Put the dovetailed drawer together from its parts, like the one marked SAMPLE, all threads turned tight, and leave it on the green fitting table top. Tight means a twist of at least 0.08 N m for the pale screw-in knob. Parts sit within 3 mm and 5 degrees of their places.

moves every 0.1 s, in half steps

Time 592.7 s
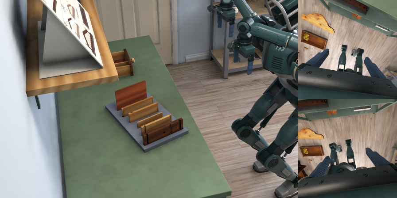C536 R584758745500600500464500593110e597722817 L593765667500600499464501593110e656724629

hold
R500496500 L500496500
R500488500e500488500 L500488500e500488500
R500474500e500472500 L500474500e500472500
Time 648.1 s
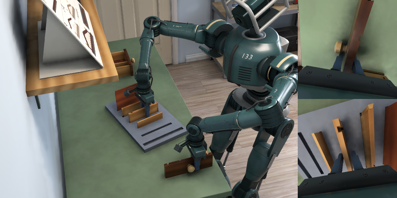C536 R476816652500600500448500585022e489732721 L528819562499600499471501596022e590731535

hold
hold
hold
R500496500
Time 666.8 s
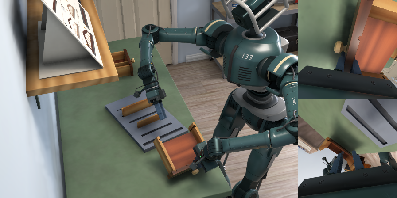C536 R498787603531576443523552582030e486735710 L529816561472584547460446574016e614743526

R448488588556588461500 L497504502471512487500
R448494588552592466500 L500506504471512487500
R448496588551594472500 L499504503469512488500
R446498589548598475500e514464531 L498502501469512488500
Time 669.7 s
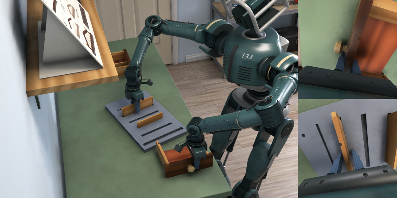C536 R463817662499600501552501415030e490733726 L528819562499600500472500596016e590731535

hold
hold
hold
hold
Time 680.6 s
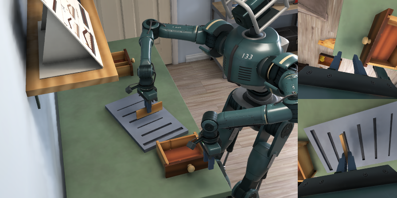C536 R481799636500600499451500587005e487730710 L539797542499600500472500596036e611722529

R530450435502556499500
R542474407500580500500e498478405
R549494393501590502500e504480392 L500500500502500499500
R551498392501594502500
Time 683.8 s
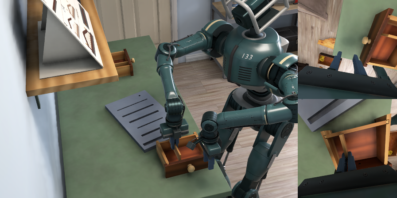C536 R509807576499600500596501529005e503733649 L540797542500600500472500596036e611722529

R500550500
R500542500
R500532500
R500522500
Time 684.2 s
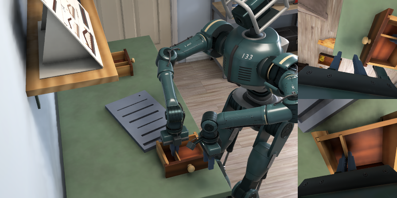C536 R509815576499600500596501529005e504738648 L539797542500600500472500596036e611722529

R500510500
hold
hold
R498506501502500499525
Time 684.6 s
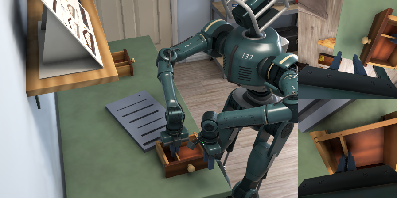C536 R509816576499600500596501529005e504738648 L540797542500600500472500596036e611722529

R498504501
R500502500
R500498500
R500482500
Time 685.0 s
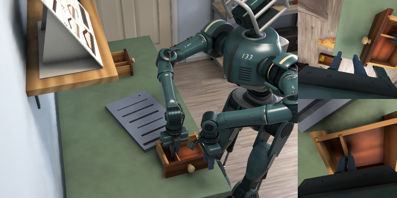C536 R509816576499600500596500529007e504738648 L539797542500600500472500596036e611723529

R500464500
R500446500
R498438501
R497432507
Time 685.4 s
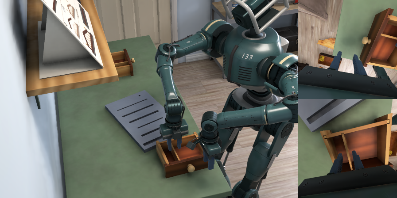C536 R508807576499600500596501529030e503733649 L539797542500600500472500596036e611722529

R497432511
R496432521
R492434529
R490446530
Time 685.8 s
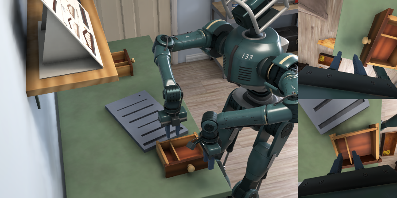C536 R507791581499600500596501529030e501725654 L539797542500600500472500596036e611722529

R493462523
R497482514
hold
R500500500
hold
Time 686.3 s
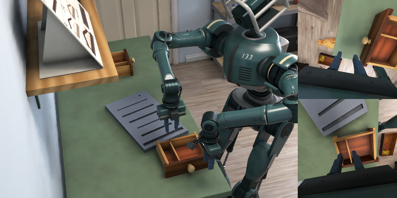C536 R506787584499600500596501529030e499722658 L539797542500600500472500596036e611722529

L500500500500498500510
L495504503505482501500
L489508505514464501500
L481514507523440500500
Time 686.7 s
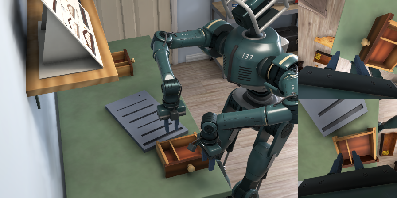C536 R506787584499600500596501529030e499722658 L539798542499600503464497593046e611724529

L476518510529424498500
L472520512536412494500e492522498
L470520512539410490500e490520499
L470520512541408482500
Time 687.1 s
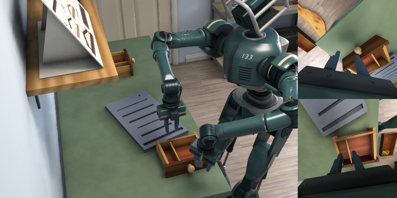C536 R506787583499600500596501529030e499722658 L533802545493596527416480550046e609728528

L470518512543410478500
L471516510543418474500
L476516510538430474500
L481512507530448480500
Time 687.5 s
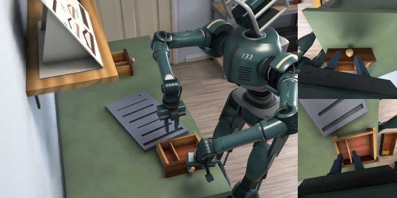C536 R506787583499600500596501529030e499722658 L527805547487586549401491489046e605735529

L487508506519464486500
L495504503509482492500
L498500501503494498500
hold
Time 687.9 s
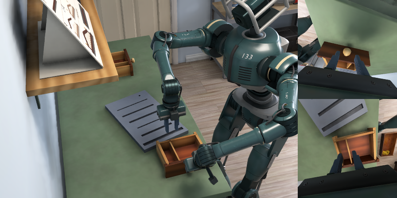C536 R506787583499600500596501529030e499722658 L525806548484582554404500472046e604737529

hold
L497516511
L493530523500502500500e484506505
L492538529502502499500
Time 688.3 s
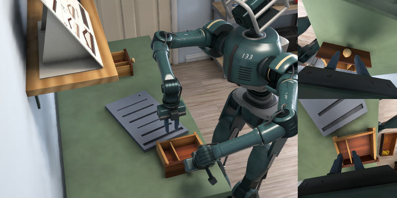C536 R506787583499600500596501529030e499722658 L524809550484582555404500472046e603738529

L492536526
L495532522
L497524518
L496514509
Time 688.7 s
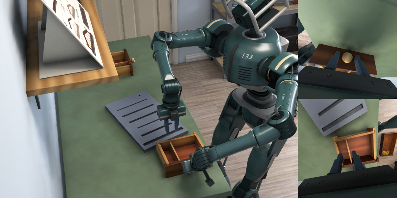C536 R506787583499600500596501529030e499721658 L523815554484582555404500472046e601741530

hold
L500500500
hold
L500500500500500500497
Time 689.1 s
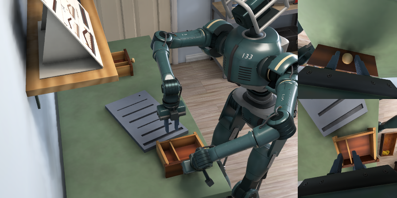C536 R506787583499600500596501529030e499721658 L523817555484582555404500472046e600741530

L500500500500500500497
L500500500500500500497
hold
L500500500500500500497
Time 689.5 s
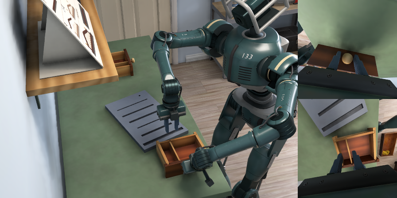C536 R506787583499600500596501529030e499721658 L523817555484582555404500472037e600741530

hold
L500500500500500500497
hold
L500500500500500500497
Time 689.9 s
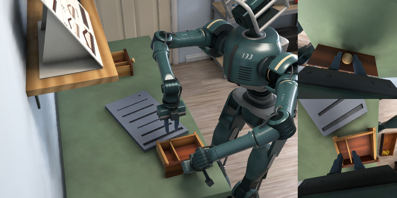C536 R506787583499600500596501529030e499721658 L523817555484582555404500472034e600741530

hold
L500500500500500500497
hold
L500500500500500500497
hold
L500500500500500500497
L500498500499500503497
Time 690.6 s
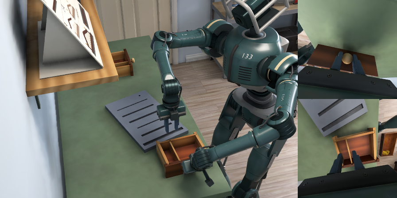C536 R506787583499600500596501529030e499721658 L523817555484582555404500472029e600741530

L498498501497500507497
L497498499496500509500
L499498498497500511500
hold
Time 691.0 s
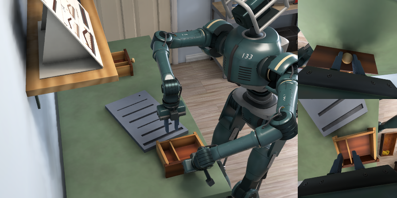C536 R506787583499600500596501529030e499721658 L523816555479582553404494472029e603741529

L500500500499500505500
L498500501500500504497
L500500500499500503497
L500500500499500503497
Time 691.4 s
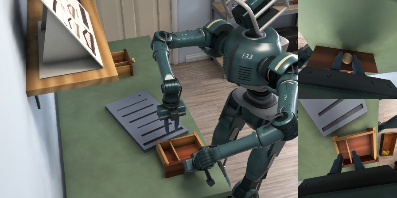C536 R506787583499600500596501529030e499721658 L523816555477582553404491473029e604741529

L500500500498500504497
L500500500497500507497
L500500500498500508497
L500500500498500508497
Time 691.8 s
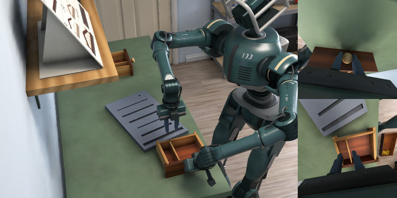C536 R506787583499600500596501529030e499721658 L523816555474581552405487473029e606741528

L500500500499500505497
L500500500499500505497
L500500500500500504497
L500500500499500503497
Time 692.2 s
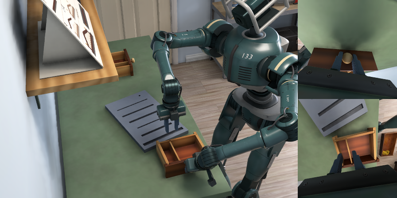C536 R506787583499600500596501529030e499721658 L523816555471581552405483473029e607741528

L500500500498500504497
L500500500497500507497
L500500500497500511500
L497500499497500514500
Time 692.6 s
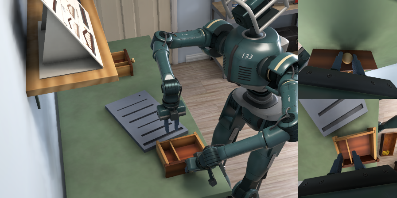C536 R506787583499600500596501529030e499721658 L523816555466580550406478473029e609741527

L499498498496500512500
L498498501496502509500
hold
L500500500499500505500
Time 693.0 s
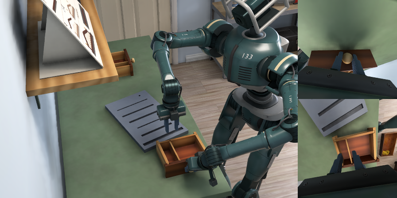C536 R506787583499600500596501529030e499721658 L522816555463579549407473474029e611742527

L499500498499500505497
L500500500501500497500
hold
hold
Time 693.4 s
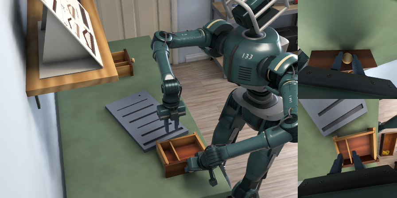C536 R506787583499600500596501529030e499721658 L522816555463579549407473474028e611742527

hold
L500500500500500500497
L500500500500500500518
hold
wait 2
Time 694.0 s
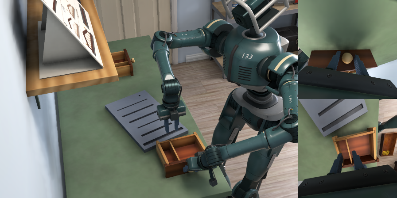C536 R506787583499600500596501529030e499721658 L522816555463579549407473474043e611742527

hold
hold
L504492495
L511478487
L515462479
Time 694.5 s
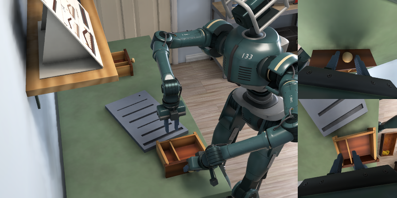C536 R506787583499600500596501529030e499721658 L523815554463579549407473474046e613741527

L519452474
L519444474
L519436474
L517438478
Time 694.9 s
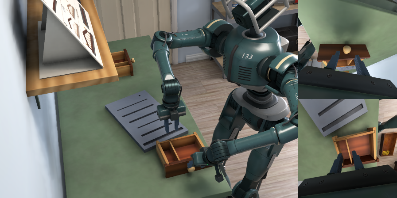C536 R506787583499600500596501529030e499721658 L527805549463579549407473474046e619737526

L513448483
L508466490
L504484495
hold
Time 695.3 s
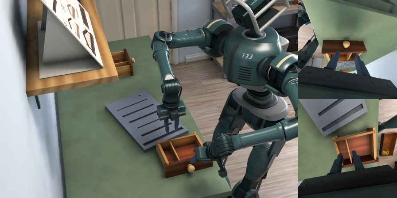C536 R506787583499600500596501529030e499721658 L529795546463579549407473474046e623734526

hold
hold
hold
hold
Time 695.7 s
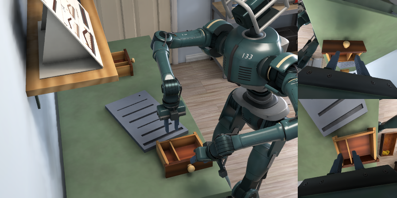C536 R506787583499600500596501529030e499721658 L529795546463579549407473474046e623734526

hold
hold
hold
hold
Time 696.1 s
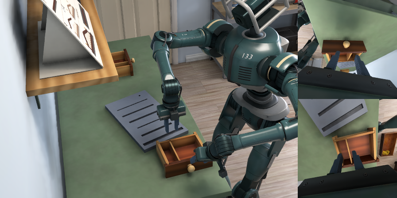C536 R506787583499600500596501529030e499721658 L529795546463579549407473474046e623734526

done
